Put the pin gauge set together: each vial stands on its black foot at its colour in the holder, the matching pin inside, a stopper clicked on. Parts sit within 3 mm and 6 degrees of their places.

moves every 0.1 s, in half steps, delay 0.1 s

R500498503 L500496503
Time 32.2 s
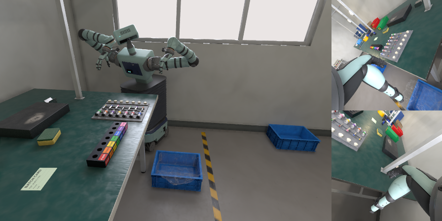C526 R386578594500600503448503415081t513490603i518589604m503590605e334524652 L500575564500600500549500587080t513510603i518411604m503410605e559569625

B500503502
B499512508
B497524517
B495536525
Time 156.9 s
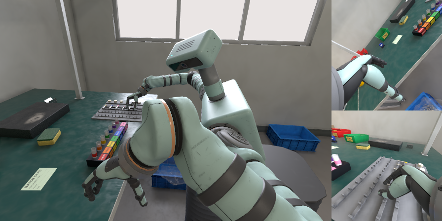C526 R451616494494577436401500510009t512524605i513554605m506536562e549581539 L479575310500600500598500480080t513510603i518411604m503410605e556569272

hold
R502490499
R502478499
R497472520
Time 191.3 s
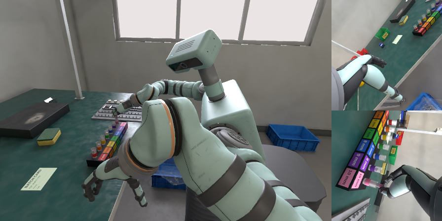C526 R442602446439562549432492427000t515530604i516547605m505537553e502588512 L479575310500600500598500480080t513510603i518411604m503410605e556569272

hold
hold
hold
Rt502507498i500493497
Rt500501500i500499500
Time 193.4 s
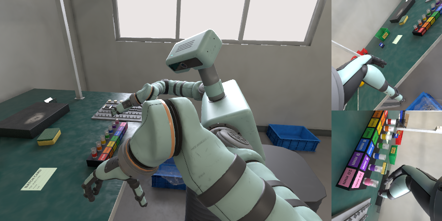C526 R441601447441566547431490428010t513523605i513555605m505537562e502587513 L479575310500600500598500480080t513510603i518411604m503410605e556569272

R475486551454520479500
R473494555450522477500
R473498555450522480500
R473502555450522480500
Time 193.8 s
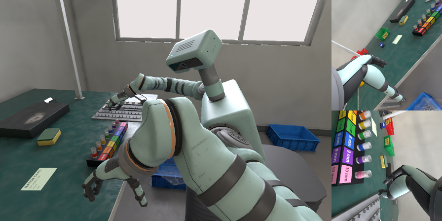C526 R436599457459587528419479446010t513523605i513555605m505537562e508586519 L479575310500600500598500480080t513510603i518411604m503410605e556569272

R475506556450522480500
R475510556450522480500
R475512556452522479500
R476514558452522479500
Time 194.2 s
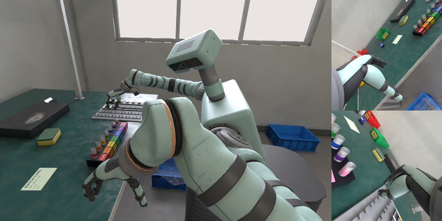C526 R430602470479597493407478472010t513523605i513555605m505537562e515588525 L479575310500600500598500480080t513510603i518411604m503410605e556569272

R476516558450522480500
R475518561450522480500
R477522562452522479500
R475528564452522479500
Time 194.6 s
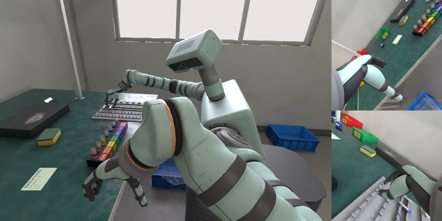C526 R425606481489592463401486493010t513523605i513555605m505537562e518591526 L479575310500600500598500480080t513510603i518411604m503410605e556569272

R479532563457520482500
R486534558465516486500
R493530548477512490500
R499522528
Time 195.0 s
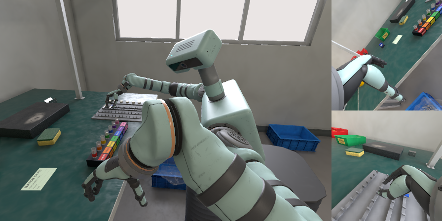C526 R421614494493577436400500510010t513523605i513555605m505537562e519597526 L479575310500600500598500480080t513510603i518411604m503410605e556569272

R502514513
R504506509
R504500509
R503498510
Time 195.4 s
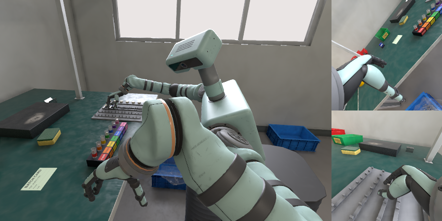C526 R421616496493577436401500510010t513523605i513555605m505537562e520598526 L479575310500600500598500480080t513510603i518411604m503410605e556569272

hold
hold
R501490502
R501478502
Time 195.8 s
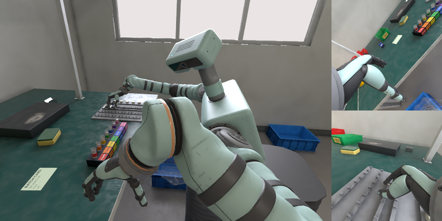C526 R421616498493577436401500510010t513523605i513555605m505537562e520598526 L479575310500600500598500480080t513510603i518411604m503410605e556569272

R499472518
R491472552
R490478567
R493488560
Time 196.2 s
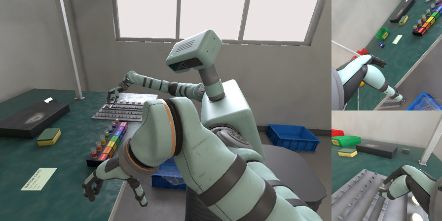C526 R420611505493577436401500510010t513523605i513555605m505537562e518595525 L479575310500600500598500480080t513510603i518411604m503410605e556569272

R498494544
R501496529
R502494516
hold
